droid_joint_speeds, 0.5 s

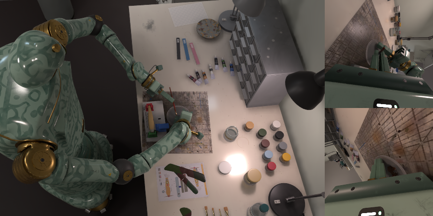R joints 58 2 -58 49 86 -50 -123, 611 79 17, 27 69 -67, -24 -62 -74, 0. L joints 37 48 -62 108 8 -30 127, 538 141 62, 75 -49 -44, 12 -56 82, 4. Torso joints 286. Base. Camera 422 -522 1354, 5 43 -90, 100 -6 3

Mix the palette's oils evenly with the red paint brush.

[0.00, 0.00, 0.00, 0.00, 0.00, 0.00, 0.00, 1.00, 0.01, -0.06, 0.00, -0.01, 0.02, -0.05, -0.02, 1.00, 0.000, 0.000, 0.000, 0.000]
